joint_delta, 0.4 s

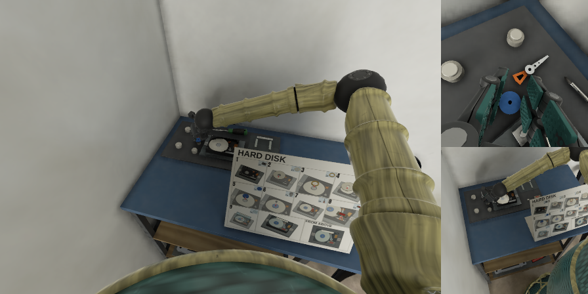R joints 96 29 65 102 54 51 74, 844 8 60, 55 18 -81, 30 -95 0, 29. Torso joints 671. Base. Head -8 46. Camera 130 -11 701, 69 -9 -72, -13 -99 0

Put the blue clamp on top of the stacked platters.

R527556495566492540542492 B500500500
